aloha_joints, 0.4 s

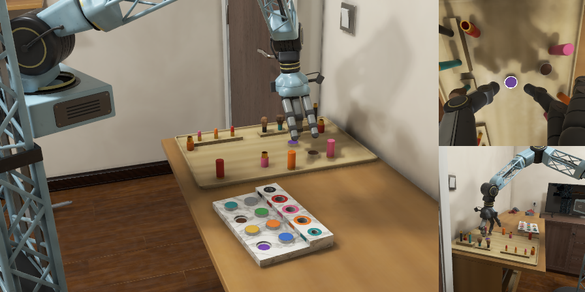R joints 45 64 49 97 112 -52 -22, 748 -166 70, 2 -10 -100, -53 -85 7, 50, tips 0 -37 175, 30 123 159, 0 35 179, -30 124 157. Torso joints 609. Camera -374 -1220 690, 56 72 -41, 78 -63 -4
[0.777, 1.110, 0.847, 1.694, 1.953, -0.907, -0.389, 0.33, 0.000, -0.037, 0.175, 0.030, 0.123, 0.159, 0.000, 0.035, 0.179, -0.030, 0.124, 0.157, 0.609]

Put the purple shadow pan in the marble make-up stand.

[0.808, 1.156, 0.859, 1.665, 2.018, -0.893, -0.357, 0.30, 0.000, -0.035, 0.176, 0.030, 0.124, 0.157, 0.000, 0.033, 0.179, -0.030, 0.124, 0.157, 0.610]
